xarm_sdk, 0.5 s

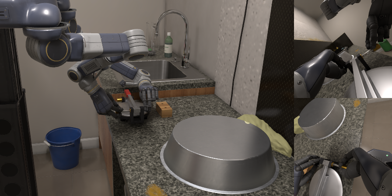R 307 101 81, 66 45 -60, 14 -86 -49, 4, tips 11 35 124, 22 48 122, 7 62 125, -10 43 56, -22 42 51. L 428 117 72, 2 -69 -72, -2 72 -69, 0, tips 15 -41 124, 24 -50 125, 6 -50 125, -10 -41 61, -22 -41 55. Base. Camera 215 -1152 617, 15 92 -36, 99 -16 1
right.set_servo_cartesian([306.9, 101.1, 80.7, -141.1, -39.0, -17.5])
right.set_gripper_position(40)
right.move_thumb(11.2, 35.2, 123.7)
right.move_index(22.1, 47.7, 122.4)
right.move_middle(6.9, 61.6, 124.6)
right.move_ring(-9.9, 43.3, 55.7)
right.move_little(-21.8, 42.0, 50.9)
left.set_servo_cartesian([427.6, 116.8, 72.4, -136.2, 0.0, -178.2])
left.set_gripper_position(0)
left.move_thumb(14.8, -41.0, 123.7)
left.move_index(23.7, -49.7, 125.4)
left.move_middle(5.9, -49.9, 124.9)
left.move_ring(-10.3, -41.0, 60.5)
left.move_little(-21.7, -40.5, 55.1)
base.move(0.0, 0.0, 0.0)

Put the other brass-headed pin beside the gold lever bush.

right.set_servo_cartesian([320.0, 102.9, 81.2, -141.0, -39.0, -17.5])
right.set_gripper_position(0)
right.move_thumb(12.3, 50.8, 118.8)
right.move_index(22.2, 48.1, 122.6)
right.move_middle(5.5, 46.3, 117.3)
right.move_ring(-10.0, 43.6, 55.5)
right.move_little(-21.5, 42.0, 50.9)
left.set_servo_cartesian([427.8, 116.6, 72.3, -136.2, 0.0, -178.2])
left.move_thumb(15.0, -44.0, 122.7)
left.move_index(23.3, -48.3, 124.2)
left.move_middle(5.9, -48.2, 124.0)
left.move_ring(-10.0, -40.8, 60.6)
left.move_little(-20.7, -40.4, 54.5)
base.move(-0.1, 0.0, 0.0)
